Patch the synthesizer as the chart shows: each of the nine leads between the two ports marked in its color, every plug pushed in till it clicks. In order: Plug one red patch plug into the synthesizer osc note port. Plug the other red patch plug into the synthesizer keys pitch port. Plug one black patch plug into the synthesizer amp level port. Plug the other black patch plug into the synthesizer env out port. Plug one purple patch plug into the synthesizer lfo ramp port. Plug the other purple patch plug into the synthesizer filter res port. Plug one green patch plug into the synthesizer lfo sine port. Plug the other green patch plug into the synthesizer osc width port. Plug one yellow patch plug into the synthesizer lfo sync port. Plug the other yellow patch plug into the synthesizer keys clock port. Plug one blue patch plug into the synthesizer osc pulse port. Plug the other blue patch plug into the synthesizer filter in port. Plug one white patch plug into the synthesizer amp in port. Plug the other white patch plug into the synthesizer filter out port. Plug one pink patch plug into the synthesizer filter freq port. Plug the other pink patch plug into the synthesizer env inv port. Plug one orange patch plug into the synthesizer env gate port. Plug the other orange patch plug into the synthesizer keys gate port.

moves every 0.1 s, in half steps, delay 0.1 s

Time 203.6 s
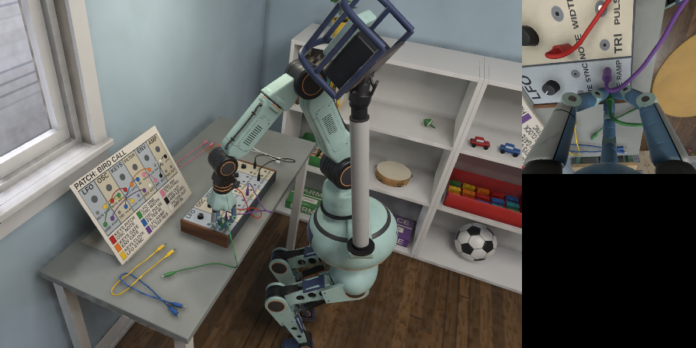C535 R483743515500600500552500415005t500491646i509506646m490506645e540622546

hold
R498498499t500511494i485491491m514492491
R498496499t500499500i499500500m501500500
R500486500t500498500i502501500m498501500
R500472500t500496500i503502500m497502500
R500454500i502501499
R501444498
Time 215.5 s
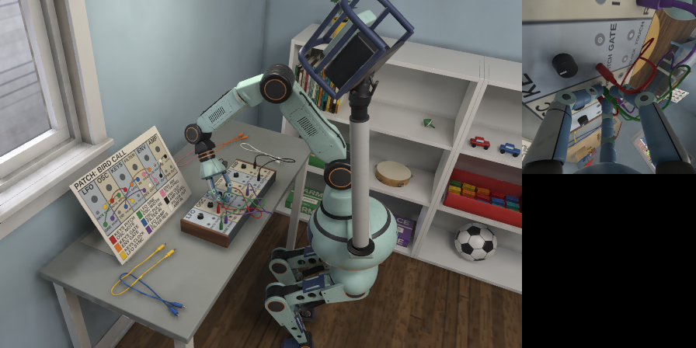C535 R482740544540576450545436438011t500482648i511503647m489503647e521635564

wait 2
R500504500
hold
R500506500
R499508502
R499510502
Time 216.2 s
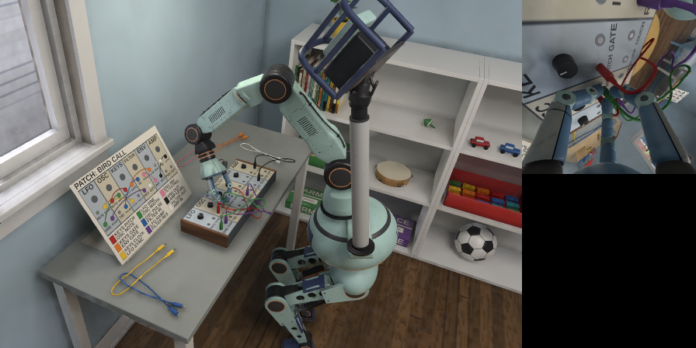C535 R482740544540576450545435438011t500482648i511504647m489503647e521635564

hold
R500506500
hold
hold
hold
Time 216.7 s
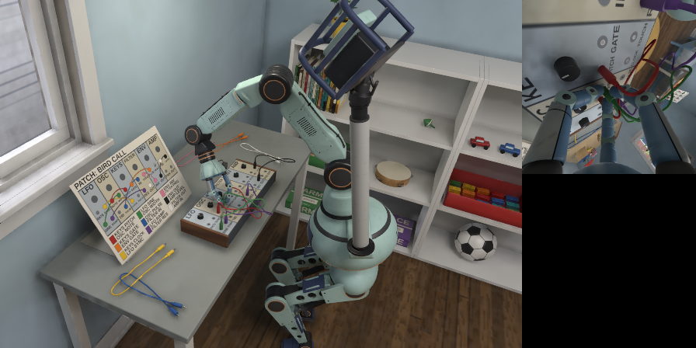C535 R482741544540576450545435438011t500483647i511504647m489503647e521636564

hold
R499502497506494507500t500497499i508508500m493508500
R499500497511488514500i509509500m492509500
R502498495520476529500i510509499m491509499
R503492493528464541500i505504500m495504500
R506490492536458548500i500499500m498501500
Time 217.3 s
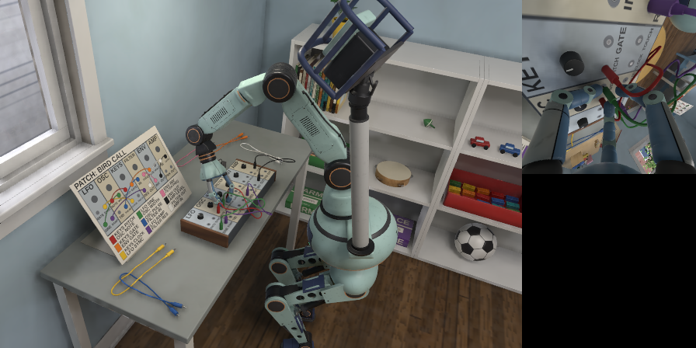C535 R482742544538582457553443438022t500480647i516510646m484510646e525632561

R507492490537456549500m499502502
R508494491533460545500m499504502
R510498493524468535500m498506503
R509502495517478521500
R507504494510488511500m498513504
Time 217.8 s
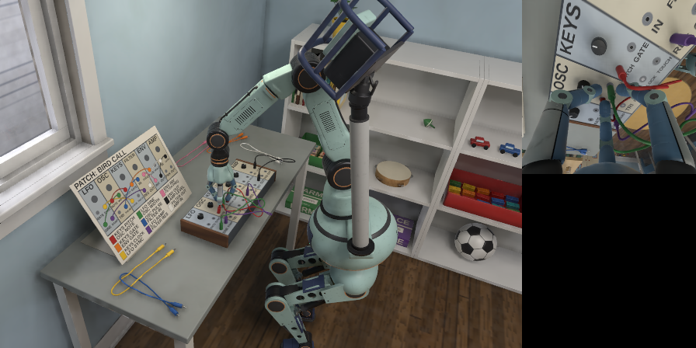C535 R481740544505600495589493456023t500480646i518511646m482502644e543620555

R506506496505494504500m498515504
Rm497517504
R507506499503498499500m496518504
Rm496519505
Rm495520505
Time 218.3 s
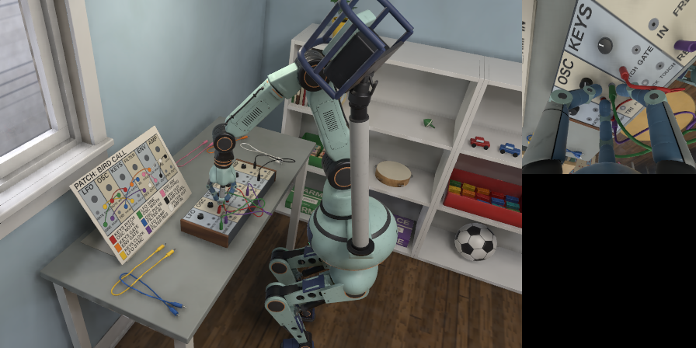C535 R481739543499600499592500460022t500480646i518510646m484502645e546619554

Rt500505500i497498500m502511504
R510510498m504506502
Rt500505500i497498500m506504501
Rt500505500i496498500m506503501
Rt500505500i496498500m506504501
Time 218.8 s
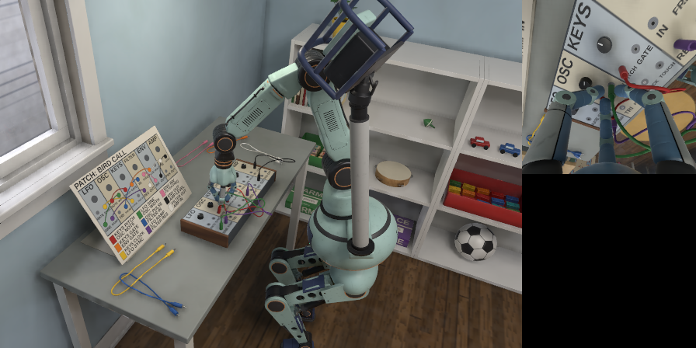C535 R482739543499600499592500460016t500484646i516509646m486501646e546619554

Rt500505500i496498500m506504501
Rt500505500i501500500m506504501
Rt500505500m503507501
R505510502t500505497i494496497m508503497
R505514502t500513492i481489490m520497489
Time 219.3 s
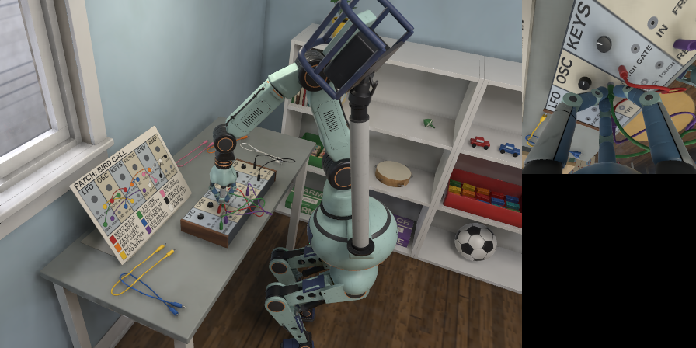C535 R482739543499600499592500460009t500490647i514508647m489498647e546619554

R505518502t500521486i472484481m529491480
R503524503t500523485i471484478m531490477
R503528503i472484479m530491478
R504532502
R504534502
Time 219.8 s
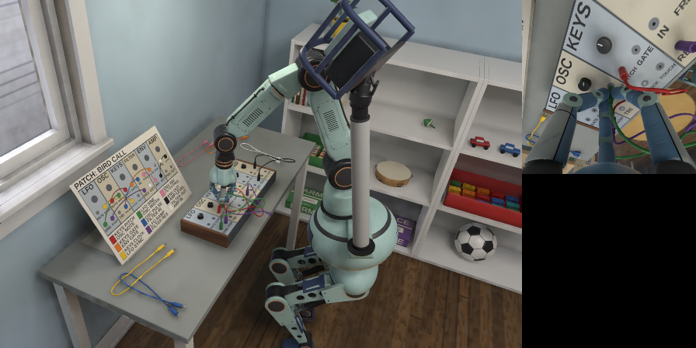C535 R482740543499600498592500461003t500492646i510507645m491496645e546619554

R504536502
R502534501
R502530501
R503526499
hold
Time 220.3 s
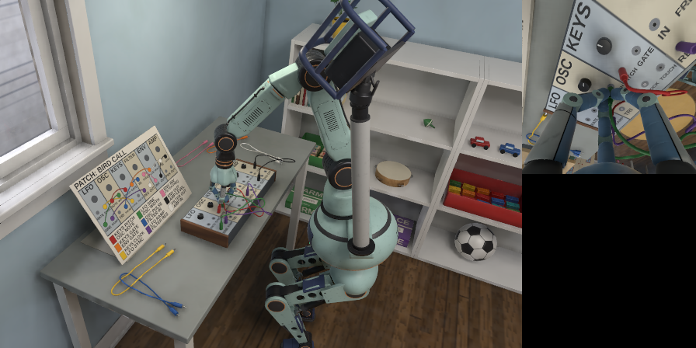C535 R482740544499600497592500461003t500492646i508507645m491495644e546619554

Rt500521486i476484481
R503526499
hold
R503524499m529492479
R503512499t500514491i483488488m522496486
R503502499t500499498i498497497m506505497
R503500497t500489501i509503502m493512502
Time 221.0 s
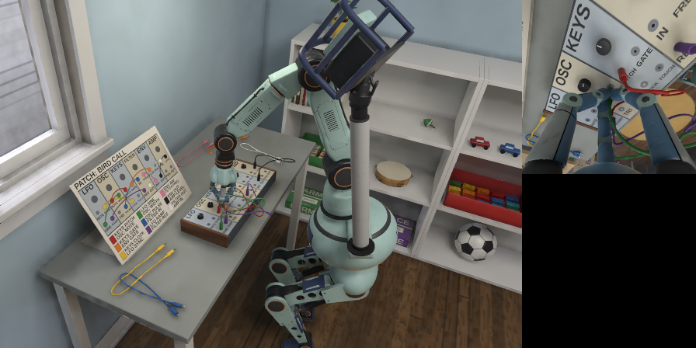C535 R482740544499600498592500461003t500492646i508506645m490495644e546619554

Rt500489501i510504502m491514502
R503498499i510505502m490516503
R502494501i505503501m490513503
R503490499i501501500m494518503
R503490499t500499500m496519503
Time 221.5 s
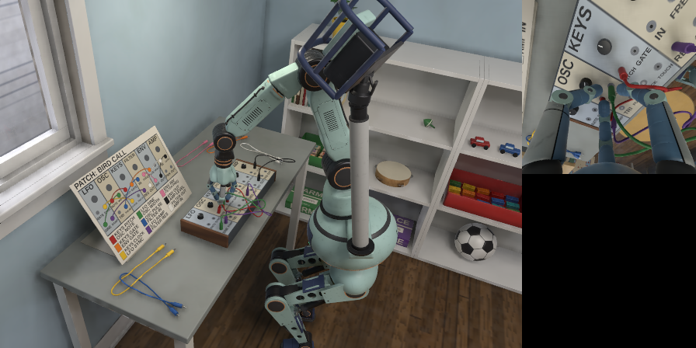C535 R482739544500600500592500460023t500481646i519511647m482501644e546619554

R503494499i499499500m497517503
Rm497511502
Rm500500501
Rm503492500
Rm503490499
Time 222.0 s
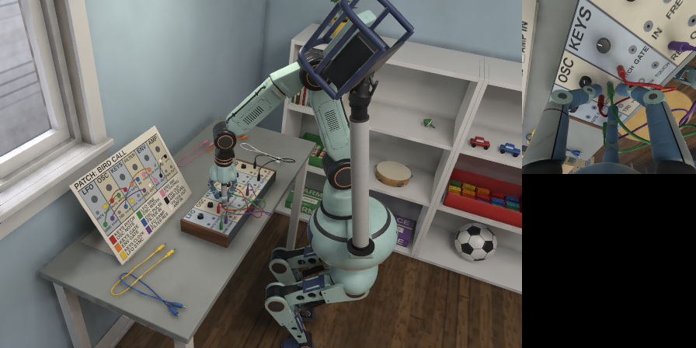C535 R482737543500600500592500461030t500480646i518510647m479520648e547618554

Rm503492499
Rm502494499
Rt500502500i498499500m503495499
R501502498t500504500i495497500m505495499
R503502497t500504501
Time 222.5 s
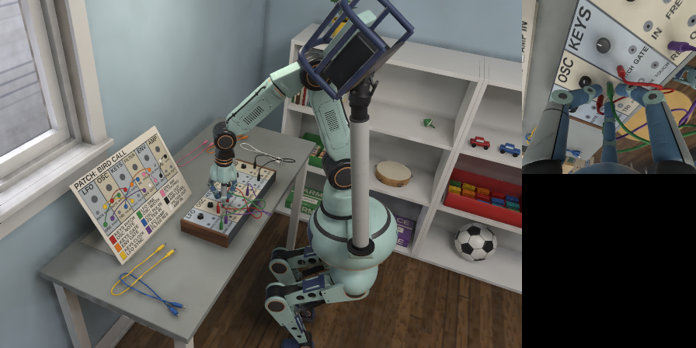C535 R482737543500600500592500461023t500481646i517510647m483511647e547618554

R503502497t500504500i495497500m504496500
Rt500505500i495497500m504496500
Rt500506500i495497500m504497500
Rt500505500i495497500m505497500
Rt500505500i495497500m505497500
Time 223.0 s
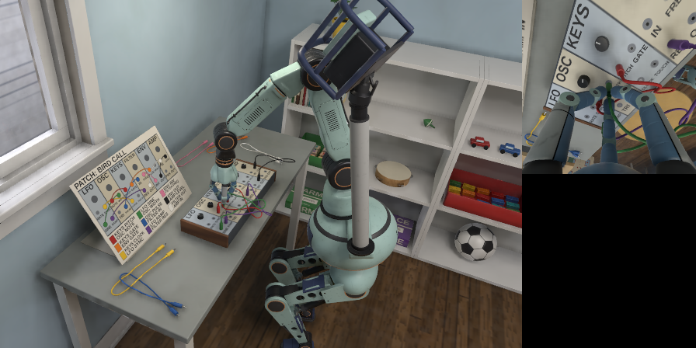C535 R483737543500600500592500461009t500488647i510506647m488507647e548618554

Rt500501499i499500499m505497499
R500506500t500506497i491495495m508495495
R497512501
R497516503
R498520504
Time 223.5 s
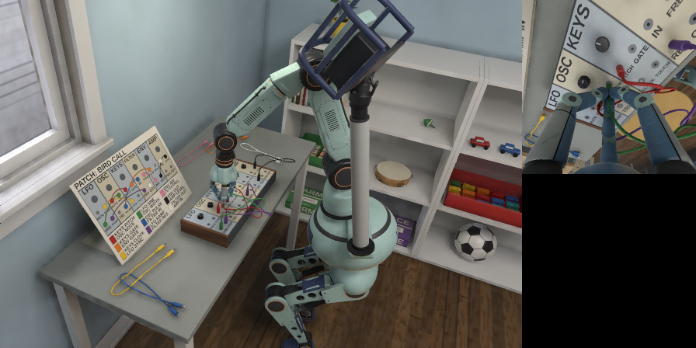C535 R482738543500600500592500461003t500490646i508504647m491505646e547618554

R499522502
R499522502
R498516499
hold
R498514499
R498510499
